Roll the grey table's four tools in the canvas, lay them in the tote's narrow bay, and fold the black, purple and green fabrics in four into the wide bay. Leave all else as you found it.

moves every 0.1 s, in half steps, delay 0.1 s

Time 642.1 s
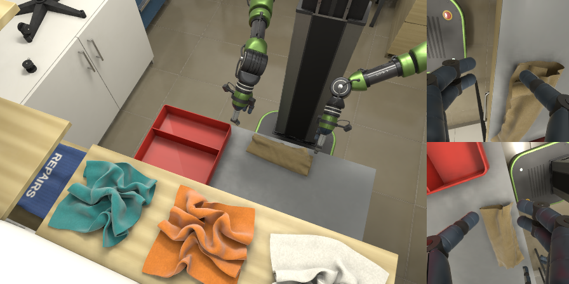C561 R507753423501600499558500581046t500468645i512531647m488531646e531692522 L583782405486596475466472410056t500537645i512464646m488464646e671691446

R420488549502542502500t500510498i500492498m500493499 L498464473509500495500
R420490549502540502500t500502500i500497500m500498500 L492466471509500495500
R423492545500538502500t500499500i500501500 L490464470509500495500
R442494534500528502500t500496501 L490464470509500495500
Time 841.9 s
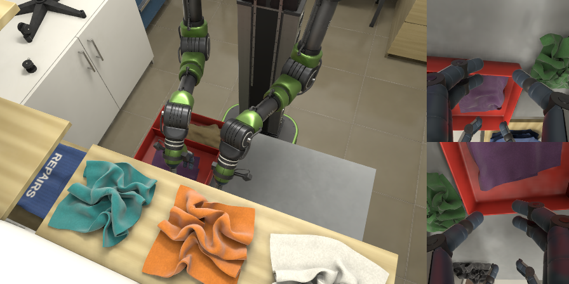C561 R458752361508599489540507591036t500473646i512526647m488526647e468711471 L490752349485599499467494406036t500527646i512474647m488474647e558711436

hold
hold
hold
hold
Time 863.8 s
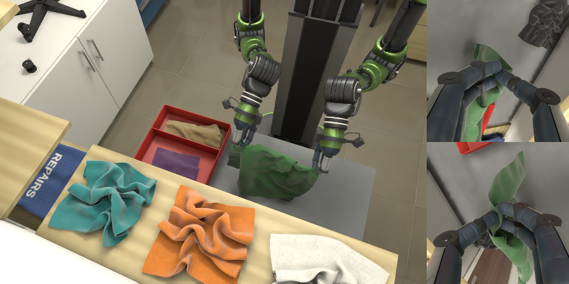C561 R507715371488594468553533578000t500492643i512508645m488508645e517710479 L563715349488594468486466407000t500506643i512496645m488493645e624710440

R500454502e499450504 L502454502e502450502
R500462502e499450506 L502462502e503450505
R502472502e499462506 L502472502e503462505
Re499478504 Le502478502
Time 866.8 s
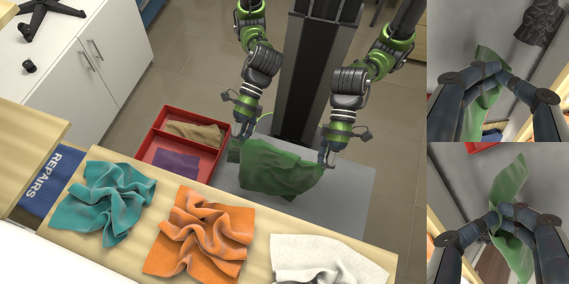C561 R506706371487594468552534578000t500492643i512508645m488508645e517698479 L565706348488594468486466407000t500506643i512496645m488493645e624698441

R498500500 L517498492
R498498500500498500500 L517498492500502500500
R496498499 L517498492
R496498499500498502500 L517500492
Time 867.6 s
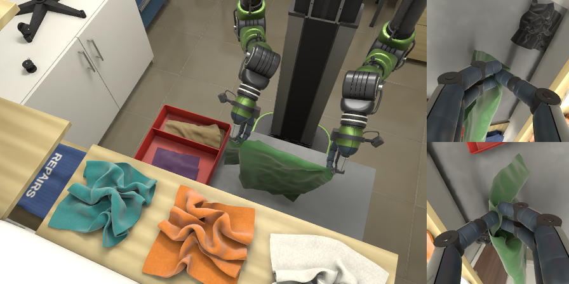C561 R505706370488594468550534580000t500492643i512508645m488508645e517698479 L570706345488594468484466407000t500506643i512496645m488493645e624698442

R498500502 L515500494
R498500502500498500500 L511500496
hold
L502498500
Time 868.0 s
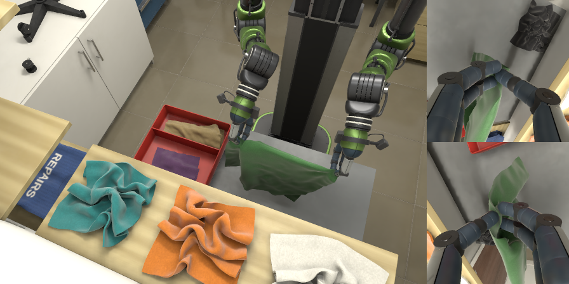C561 R504706369488594468550533580000t500492643i512508645m488508645e517698479 L573706343488594468483466407000t500506643i512496645m488493645e624698443

hold
hold
hold
R502498502
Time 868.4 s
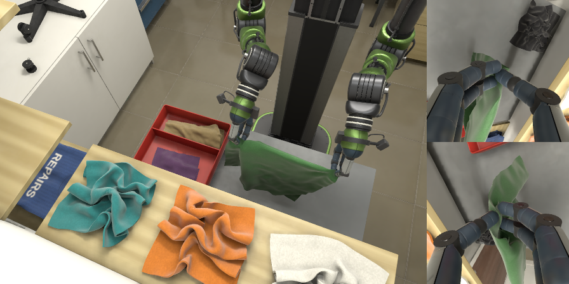C561 R504706369488594468549533580000t500492643i512508645m488508645e517698479 L573706343488594468483466407000t500506643i512496645m488493645e624698442

hold
hold
hold
hold
hold
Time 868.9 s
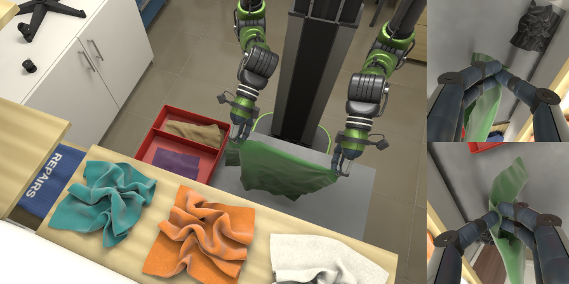C561 R505706369488594468549533580000t500492643i512508645m488508645e517698479 L573706343488594468483466407000t500506643i512496645m488493645e624698442

R500504502 L502498502
R500508500 L502498500
R500516500
R498518500 L500498498
R498522500 L500498498
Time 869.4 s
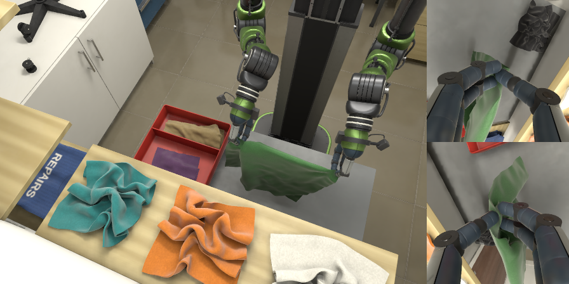C561 R504708369488594468549533580000t500492643i512508645m488508645e517698479 L573706343488594468483466407000t500506643i512496645m488493645e624698442

R498522498 L502498498
R500522498 L502498498
R500522498 L502498498
R500524500 L501498496
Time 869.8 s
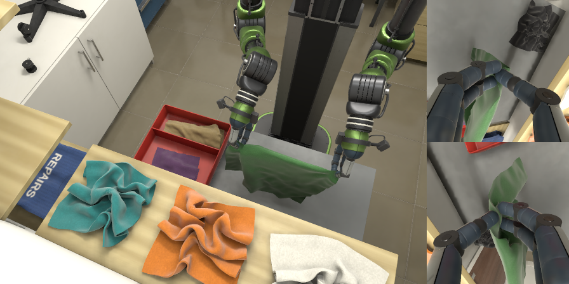C561 R504712368488594468549533580000t500492643i512508645m488508645e517698480 L573706342488594468483466407000t500506643i512496645m488493646e624698442

R498524498
R498522500498500500500 L502498498
R498522500 L502498498
R500522500 L502496498
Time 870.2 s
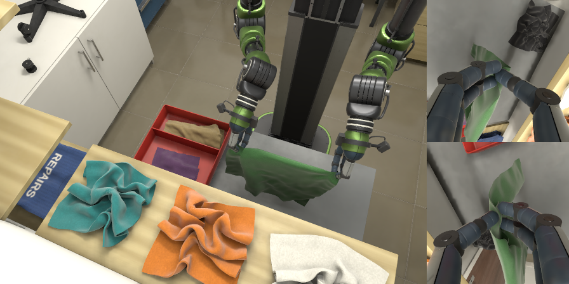C561 R504716368488594468549534580000t500492643i512508645m488508645e517698481 L573706341488594468483466407000t500506643i512496645m488493646e623698441

R500522498 L502496498
R500518498
R500514500 L500498500
L500500500
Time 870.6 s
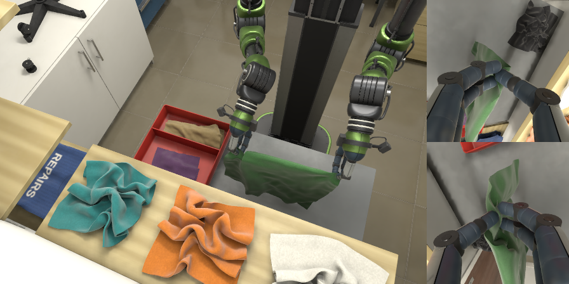C561 R504720367488594468549534580000t500493643i512508645m488508645e517698482 L573706341488594468483466407000t500506643i512496645m488493646e623698441

R500502502
hold
hold
hold
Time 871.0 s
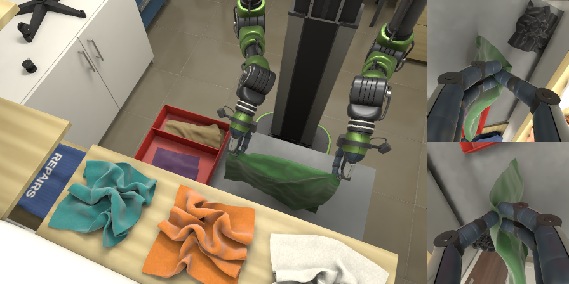C561 R504721367488594468549534580000t500493643i512508645m488508645e517698483 L573706340488594468483466407000t500506643i512496645m488493646e623698441

hold
hold
hold
hold
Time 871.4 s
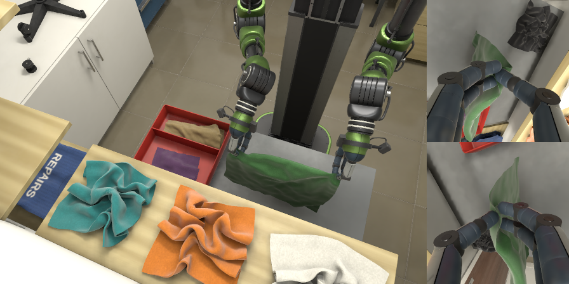C561 R504721367488594468549534580000t500493643i512508645m488508645e517698483 L573706340488594468483466407000t500506643i512496645m488493646e623698441

hold
hold
hold
hold
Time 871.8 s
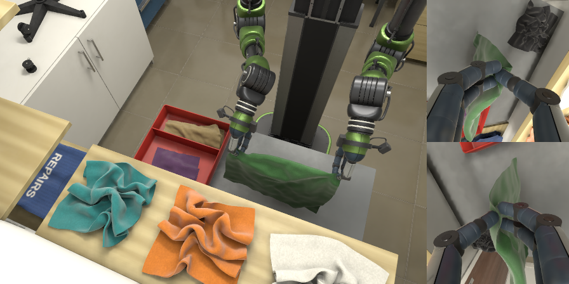C561 R504721367488594468549534580000t500493643i512508645m488508645e517698483 L573706340488594468483466407000t500506643i512496645m488493646e623698441

hold
hold
hold
hold
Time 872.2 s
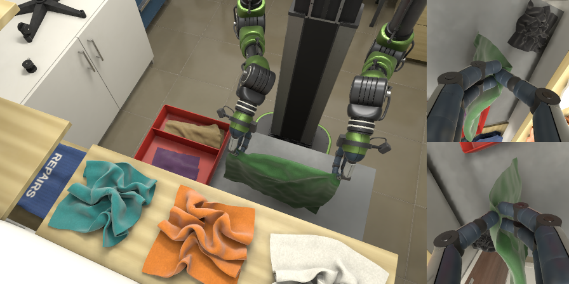C561 R504721367488594468549534580000t500493643i512508645m488508645e517698483 L573706340488594468483466407000t500506643i512496645m488493646e623698441

hold
hold
hold
hold
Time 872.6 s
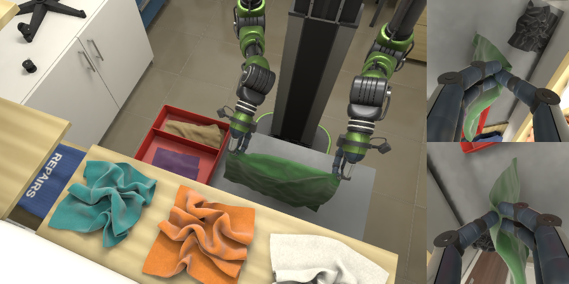C561 R504721367488594468549534580000t500493643i512508645m488508645e517698483 L573706340488594468483466407000t500506643i512496645m488493646e623698441

hold
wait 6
B499500500
B490502500
B476506499
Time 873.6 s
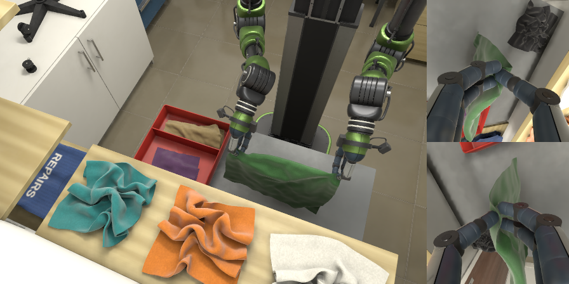C561 R504721367488594468549534580000t500493643i512508645m488508645e517698483 L573706340488594468483466407000t500506643i512496645m488493646e623698441

B461509498
L510492516 B451511498
B446512499
B448512499
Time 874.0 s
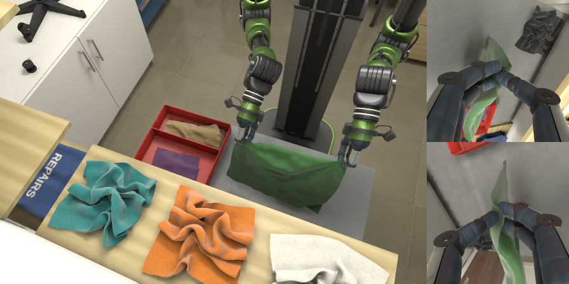C561 R511722379488594468550534580000t500493643i512508645m488508645e525698496 L580706352488594469482467407000t500506643i512496645m488493646e632698454

B456510498
B469506498
B486503499
hold
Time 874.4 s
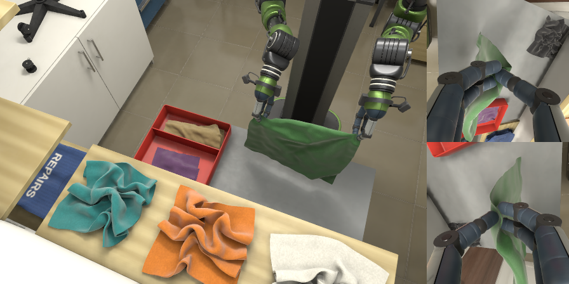C561 R523720398487594467550535579000t500493643i512508645m488508645e536698512 L592705371487594468482466408000t500506643i512496645m488493646e642698469

hold
hold
hold
hold
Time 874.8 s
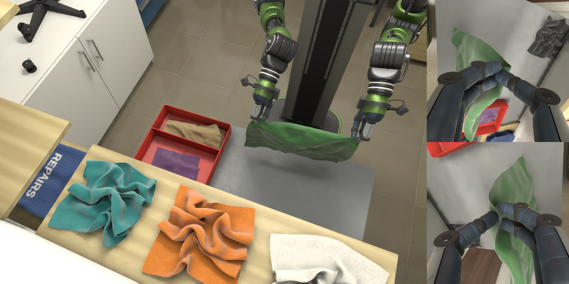C561 R521722396488594468550534580000t500493643i512508645m488508645e537698512 L591706368487594469482467407000t500506643i512496645m488493646e642698469

hold
hold
hold
hold
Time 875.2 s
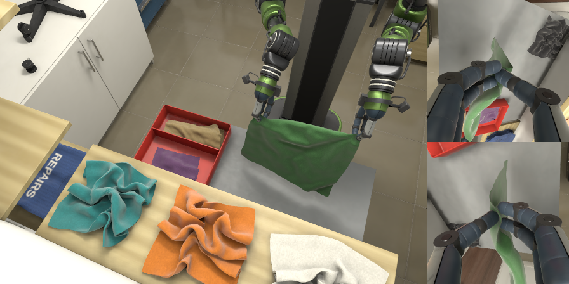C561 R523721398488594467550534580000t500493643i512508645m488508645e537698513 L592705370487594468482466408000t500506643i512496645m488493646e642698470

hold
hold
hold
hold
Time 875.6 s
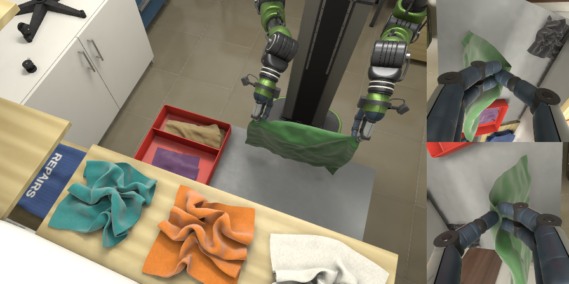C561 R522721397488594468550534580000t500493643i512508645m488508645e537698512 L591706369487594468482467408000t500506643i512496645m488493646e642698469

hold
hold
hold
hold
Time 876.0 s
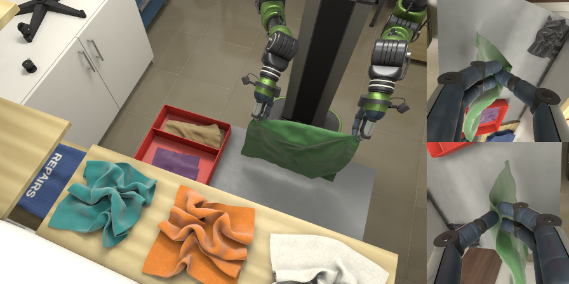C561 R522721397488594468550534580000t500493643i512508645m488508645e537698512 L591706370487594468482466408000t500506643i512496645m488493646e642698469

hold
hold
hold
hold
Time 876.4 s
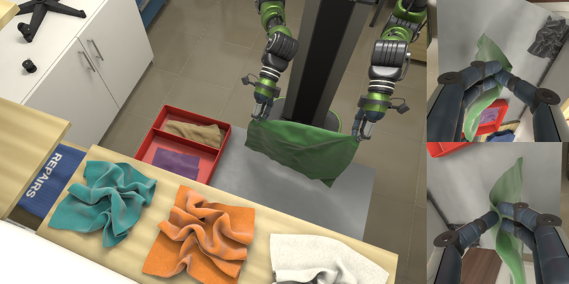C561 R522721397488594468550534580000t500493643i512508645m488508645e537698512 L591706370487594468482466408000t500506643i512496645m488493646e642698469

hold
hold
hold
hold
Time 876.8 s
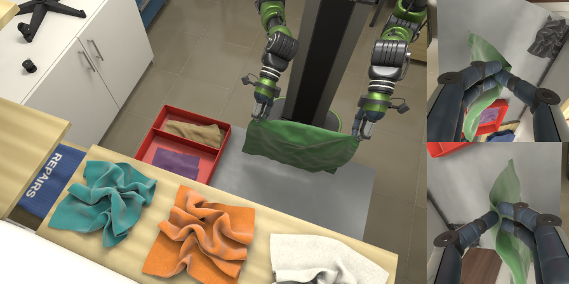C561 R522721397488594468550534580000t500493643i512508645m488508645e537698512 L591706370487594468482466408000t500506643i512496645m488493646e642698469

hold
hold
hold
hold
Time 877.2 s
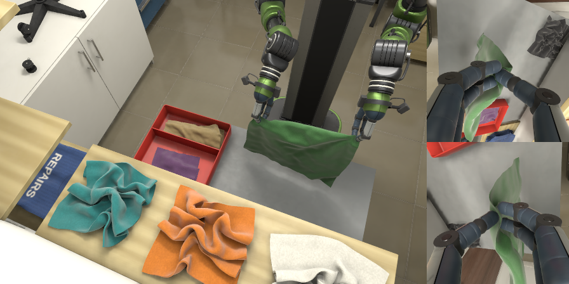C561 R522721397488594468550534580000t500493643i512508645m488508645e537698512 L591706370487594468482466408000t500506643i512496645m488493646e642698469

hold
hold
hold
hold
